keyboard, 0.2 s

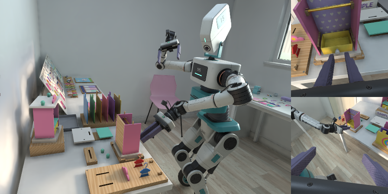R 169 126 1356, -7 64 -76, -86 35 37, 128. L 28 486 889, -75 58 -33, -40 0 92, 28. Base. Camera 1305, 3 29 96, 100 -9 0

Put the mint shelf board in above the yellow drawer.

L> d1 r7 w30 z40
